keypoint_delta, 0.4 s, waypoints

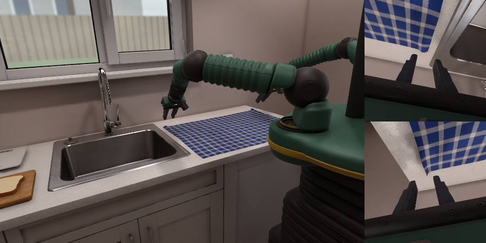R 486 344 1464, -28 77 58, -89 2 -45, 35. L -88 341 1187, -28 76 59, -91 0 -42, 35. Base. Camera 1339, -2 30 95, 100 5 0

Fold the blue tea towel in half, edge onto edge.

R542469428498522471526538438 L525470420524521483533539441 B500500500
